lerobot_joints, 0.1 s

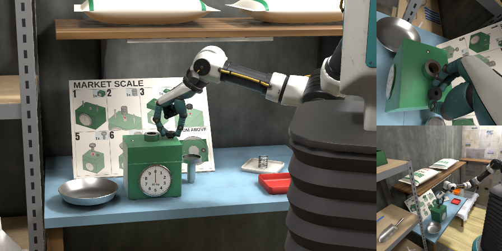R joints 15 34 90 34 -67 1, 521 -426 171, 0 0 -100, 100 -2 0, 22, tips 15 27 125, 24 64 125, 6 63 125, -10 42 56, -22 42 51. Torso joints 433. Base. Camera 62 1148 620, 24 -94 -26, -97 -25 1
{"j1.pos": 15.0, "j2.pos": 34.4, "j3.pos": 89.8, "j4.pos": 34.1, "j5.pos": -67.2, "j6.pos": 0.9, "grip.pos": 23, "thumb_x.pos": 14.6, "thumb_y.pos": 26.5, "thumb_z.pos": 124.8, "index_x.pos": 24.1, "index_y.pos": 64.4, "index_z.pos": 125.5, "middle_x.pos": 6.2, "middle_y.pos": 62.7, "middle_z.pos": 125.2, "ring_x.pos": -10.0, "ring_y.pos": 42.4, "ring_z.pos": 56.0, "little_x.pos": -21.7, "little_y.pos": 41.7, "little_z.pos": 50.9, "t1.pos": 432.9, "forward.pos": 0.0, "left.pos": 0.0, "turn_left.pos": 0.0}

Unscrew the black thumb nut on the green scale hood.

{"j1.pos": 14.8, "j2.pos": 30.8, "j3.pos": 90.8, "j4.pos": 22.3, "j5.pos": -69.3, "j6.pos": 14.6, "grip.pos": 32, "thumb_x.pos": 15.1, "thumb_y.pos": 22.1, "thumb_z.pos": 124.8, "index_x.pos": 24.1, "index_y.pos": 70.5, "index_z.pos": 125.4, "middle_x.pos": 6.2, "middle_y.pos": 70.3, "middle_z.pos": 125.2, "ring_x.pos": -10.0, "ring_y.pos": 41.5, "ring_z.pos": 57.4, "little_x.pos": -21.0, "little_y.pos": 40.9, "little_z.pos": 51.6, "t1.pos": 432.9, "forward.pos": 0.0, "left.pos": 0.0, "turn_left.pos": 0.0}
